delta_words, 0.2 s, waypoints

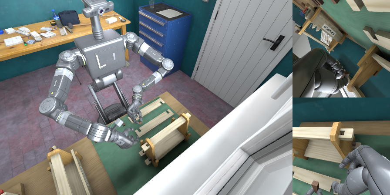R -54 704 351, 38 59 71, 58 45 -68, 20, tips 15 22 124, 15 71 126, 7 44 74, -10 40 66, -21 39 60. L -33 740 453, 51 -6 -86, 82 -28 50, 0, tips 15 -38 124, 16 -58 125, 7 -45 63, -10 -42 56, -22 -42 51. Base. Camera 880, 1 75 66, 100 -1 0

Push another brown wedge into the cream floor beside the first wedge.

R right 12 up 4 away 39 tipaway 5 ccw 1 tipleft 2 open 1t500500500i500500500m500500499r500500499l500500500 L right 1 down 1 tipaway 0 open 1t501490497i502509497m500500500r500500500l501501500 B500500500
